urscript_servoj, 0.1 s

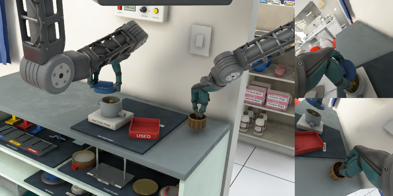R joints -41 63 -37 127 -36 -46 88, 188 -258 938, 1 0 -100, 100 9 1, 2, tips 15 35 124, 16 58 125, 6 45 63, -10 43 56. L joints 2 4 -54 102 -34 -106 93, 358 26 1001, 0 0 -100, -68 -74 -1, 77, tips 15 -2 124, 22 -93 126, 4 -95 125, -13 -90 122. Torso joints 613. Base. Camera -750 298 1422, 86 -33 -38, -34 -94 4
servoj([-0.7071, 1.1027, -0.6490, 2.2159, -0.6248, -0.8055, 1.5275]) # right
rq_move(251) # right
set_thumb([0.015, 0.035, 0.124]) # right
set_index([0.016, 0.058, 0.125]) # right
set_middle([0.006, 0.045, 0.063]) # right
set_ring([-0.010, 0.043, 0.056]) # right
servoj([0.0378, 0.0623, -0.9412, 1.7811, -0.5952, -1.8440, 1.6272]) # left
rq_move(50) # left
set_thumb([0.015, -0.002, 0.124]) # left
set_index([0.022, -0.093, 0.126]) # left
set_middle([0.004, -0.095, 0.125]) # left
set_ring([-0.013, -0.090, 0.122]) # left
set_torso([0.613])
set_base([0.000, 0.000, 0.0000])

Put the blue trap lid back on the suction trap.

servoj([-0.7061, 1.1018, -0.6490, 2.2157, -0.6246, -0.8053, 1.5268]) # right
rq_move(255) # right
set_thumb([0.017, 0.047, 0.121]) # right
set_index([0.018, 0.047, 0.122]) # right
set_ring([-0.010, 0.042, 0.057]) # right
servoj([0.0096, 0.0447, -0.9721, 1.7497, -0.6208, -1.8331, 1.6681]) # left
rq_move(89) # left
set_thumb([0.015, -0.051, 0.115]) # left
set_index([0.020, -0.065, 0.124]) # left
set_middle([0.005, -0.077, 0.123]) # left
set_ring([-0.012, -0.082, 0.122]) # left
set_base([0.000, 0.000, 0.0002])
